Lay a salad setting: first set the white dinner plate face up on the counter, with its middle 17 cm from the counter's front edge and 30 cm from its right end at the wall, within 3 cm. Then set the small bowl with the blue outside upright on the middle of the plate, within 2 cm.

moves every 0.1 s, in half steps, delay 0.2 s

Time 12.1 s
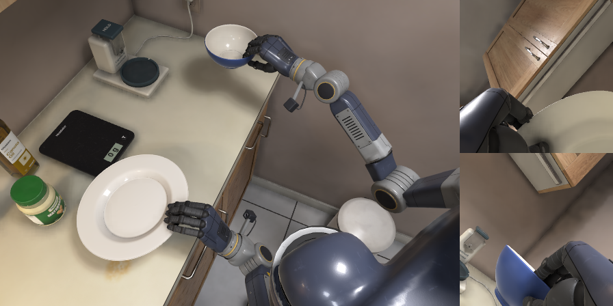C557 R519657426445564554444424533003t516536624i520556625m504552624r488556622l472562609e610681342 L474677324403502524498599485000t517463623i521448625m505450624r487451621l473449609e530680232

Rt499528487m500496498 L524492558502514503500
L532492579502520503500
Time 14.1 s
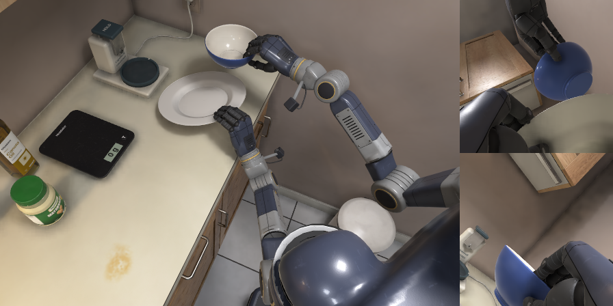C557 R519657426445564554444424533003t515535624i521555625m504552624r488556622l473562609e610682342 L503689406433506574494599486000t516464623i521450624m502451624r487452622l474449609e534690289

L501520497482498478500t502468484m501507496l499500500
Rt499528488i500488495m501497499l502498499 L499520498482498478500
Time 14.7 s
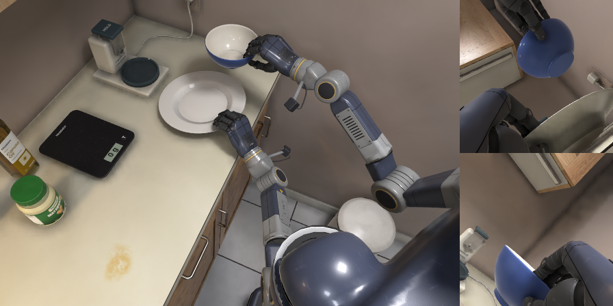C557 R519657426445564554444424533003t515535624i521555625m504552625r488556622l473562609e610682342 L503696406436533570515594469000t516464623i521452624m505452623r488454621l473450609e535691285

L502502499487500487500
L503500498492500491500t503464482m499504498r500501499
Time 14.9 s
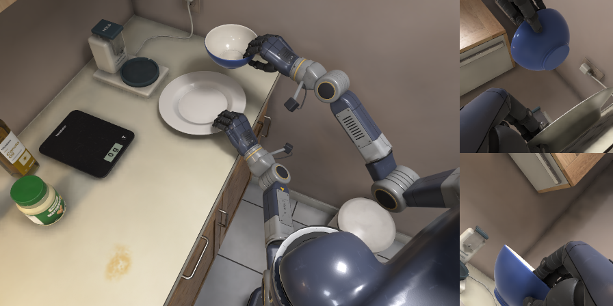C557 R519657426445564554444424533003t515535624i522555624m505552625r488556622l473563609e610682342 L503697406439543567523590463000t516465624i521452623m505453622r488454621l473450609e536691283

hold
hold
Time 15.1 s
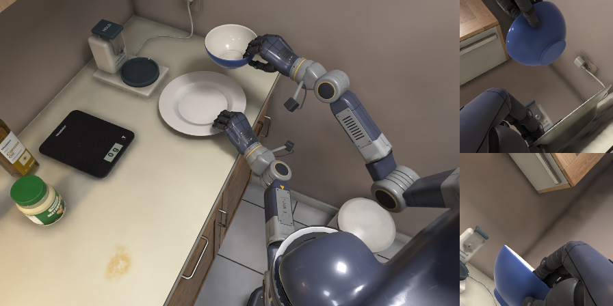C557 R519657426445564554444424533003t515535624i522555624m505552625r488557622l474563609e610682342 L503698406442550564528586458000t516465624i521452623m505453622r489454621l473451609e536691283

Li498520488m500503499
L501498497
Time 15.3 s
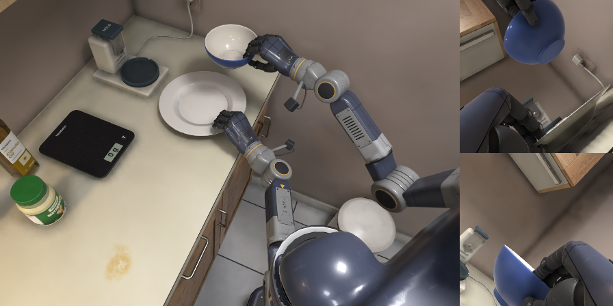C557 R519657426445564554444424533003t515535624i522555624m505552625r488557622l474563609e610682342 L503698406443551564529586457000t516465624i521452623m504453622r488454621l473451609e536691283

Lt501473489i499515492m501502500
L501500497t500490497i499505498m500501500r500501500
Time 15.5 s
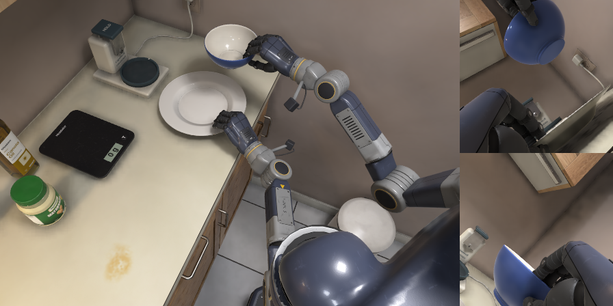C557 R519657426445564554444424533003t515535624i522555624m505552625r488557622l474563609e610682342 L503698406442551564529586458000t516465624i521452623m504452623r488454621l473451609e536691283

Lt500501500i500499500m500499500r500499500l500499500
L502500496t500502500i501498500m499498500r500498500l500498500
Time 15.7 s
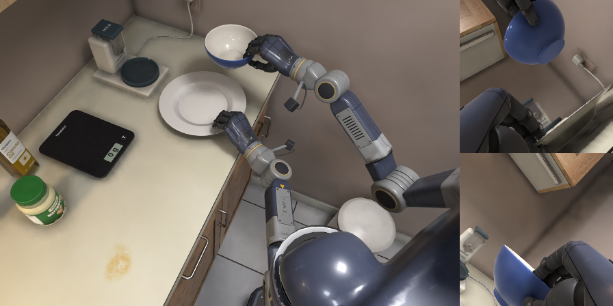C557 R519657426445564554444424533003t515535624i522555624m505552625r488557622l474563609e610682342 L503698406442551564529586457000t516466624i520452623m504452623r488454621l473451609e536691283

L502500496t500502499i501496500m500496500r500496500l500496500
L506498494t500502499i500495500m500495500r500495500l499495500
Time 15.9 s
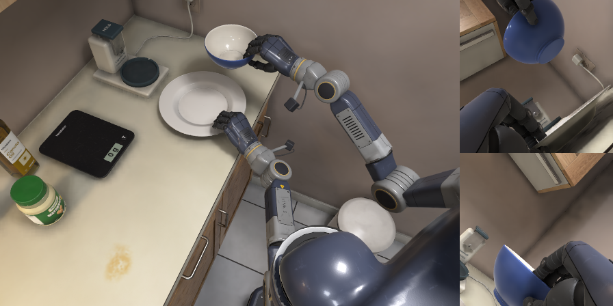C557 R519657426445564554444424533003t515535624i522555624m505552625r488557622l474563609e610682342 L503699406443551564529586457002t516469625i520451623m504452623r488453621l473450609e536691283

L510496489t500505499i500488501m500487501r500484501l499485501
L520494478t500504500i500488502m500488502r500487501
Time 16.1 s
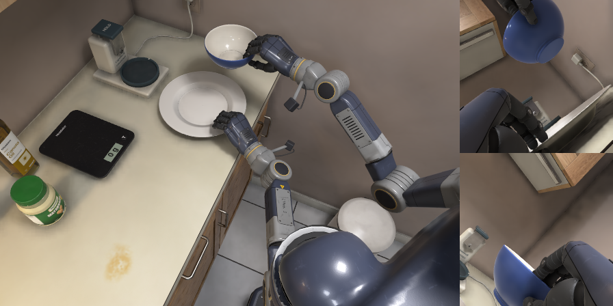C557 R519657426445564554444424533003t515535624i522555624m505552625r488557622l474563609e610682342 L503699406443551564529586457006t515471624i521450623m503450623r488451621l473449609e536691283

Ri499490496r500495498l500498499 L527494464i500490502m500490502r500488501l500490500
L532490449t500498501l501495500
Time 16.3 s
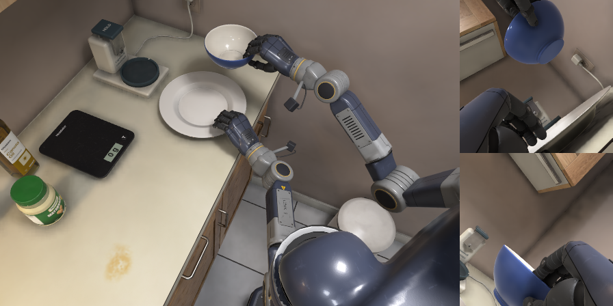C557 R519657426445564554444424533003t515535624i522555624m505552625r488557622l474563609e610682342 L505698404443551564529586457019t515474624i521441624m503440624r488440621l472438610e536691281

R500498496 L530486434i500498500r499497500
R488500489 L515478418499498498500t500496500
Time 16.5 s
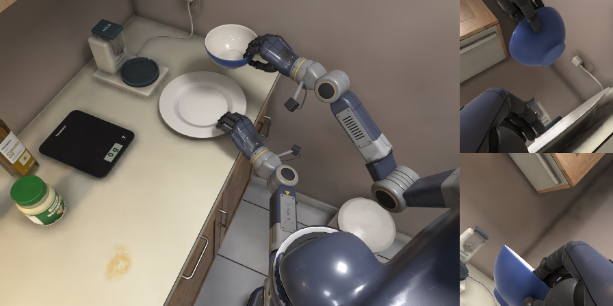C557 R519657426445564554444424533003t515535624i522555624m505552625r487556622l473563608e610682342 L508697399443551564529586457024t515475624i521436625m504436625r488436622l472434609e535692276

R471506480502500503500 L496470406500498496500
R449518468501500506500 L481466401500498496500m500499500
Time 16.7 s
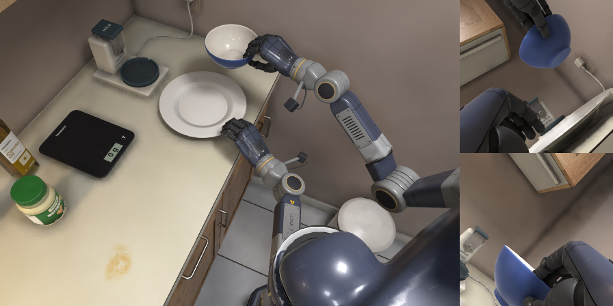C557 R518657425445564554444424533003t515535624i521555625m505552625r487556622l473563608e609682342 L510695390443552563530585457021t515472625i521436625m504436625r487435622l473433610e531692268

R434534458501500506500 L471464400500498496500
R431554458501500506500 L468464400500496496500
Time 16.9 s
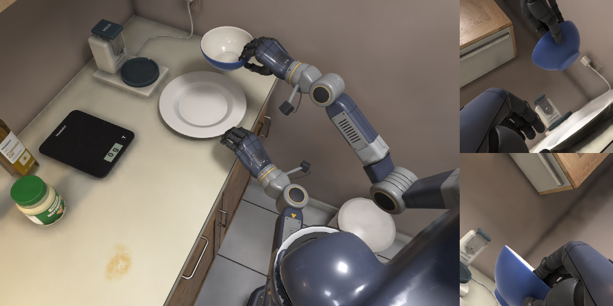C557 R515658424444563554445423533003t515535624i521555624m505552625r487556622l473563608e608682341 L510693382444553563531585457021t515471624i521436625m504436625r487434622l473433610e529691264

R440566464503500508500 L469464401500496496500t500504500i500495500m500495500r500496500l500495500e455464412
R457572472503498508500 L472464402500498496500t500513500i500487500m500487500r500489500l500488500
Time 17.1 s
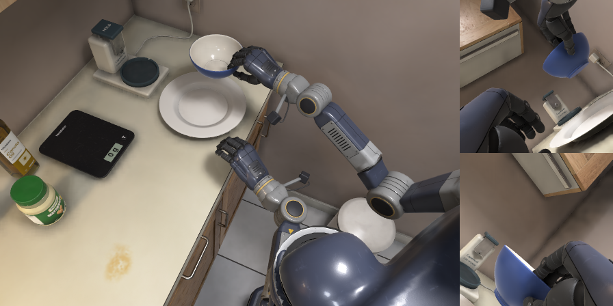C557 R505665418443562554447422533003t515535624i521555624m505552625r487556622l473563608e604682336 L505688369444555562534584457021t515471624i521436625m504435625r487434622l473433610e522688249

R473568479501500506500 L477466406500498496500t500514500i500486500m500486500r500488500l500487500
R488552489500500504500 L482472422500496496500r500490500l500490499
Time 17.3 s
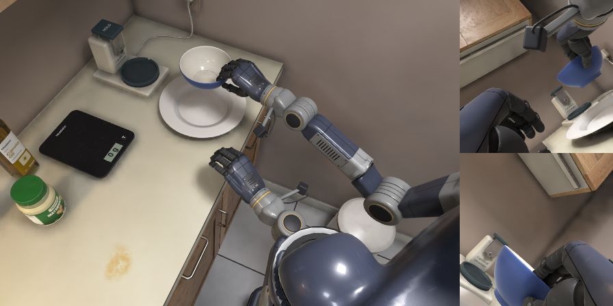C557 R500673415441560554448421532003t515535624i521555624m505552625r487556622l473563608e603683334 L502684358445556562535583457030t515475624i521431625m503430625r487430622l473428610e517682239

R496528493502500503500 L489478444
R502510499t500528488i499489496r501494497 L494488468
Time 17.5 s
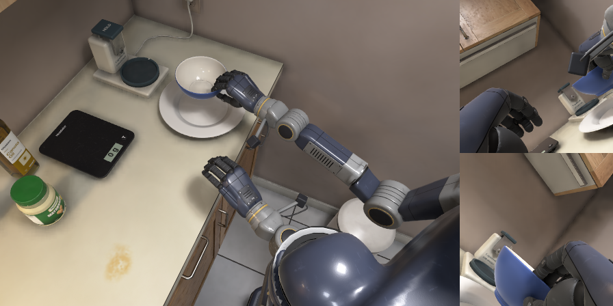C557 R498679414440560553449420533003t515535624i521555624m505552625r487556622l473563608e603683333 L500682351445557561537582457045t515483624i521423625m503423625r487424622l473421610e515679234

R502502499 L500496488
hold
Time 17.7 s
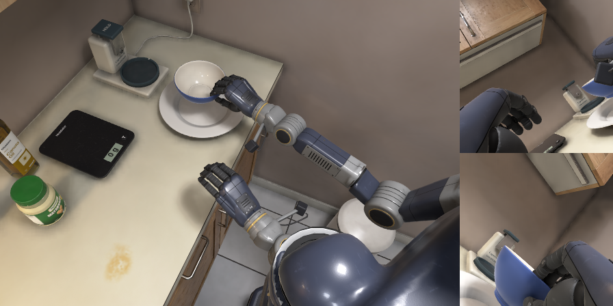C557 R497682414440559554450420532003t515535624i521555624m505552625r487556622l473563608e603683332 L499680345445557561538582457050t515485624i521421625m503420625r487421622l472418609e512674227

hold
L503498498500500500500
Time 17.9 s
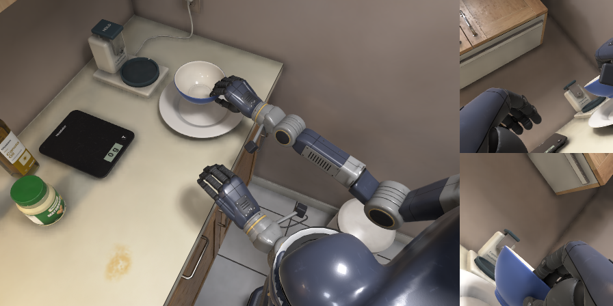C557 R497682414440559554450420532003t515535624i521556625m505552625r487556621l473563608e603683332 L499680345445557561538582457050t515486624i521421625m503420625r487420622l472418609e512674227

hold
hold
R504504495
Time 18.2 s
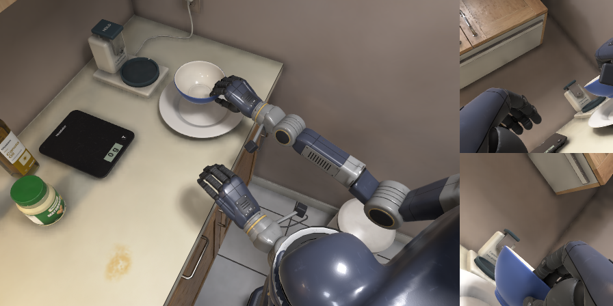C557 R497682414440559554450420532003t515535624i521556625m505552625r487556621l473563608e603683332 L499680345445557561538582457050t515486624i521421625m503420625r487420622l472418609e512674227

R503514493
R503528493
R503534493
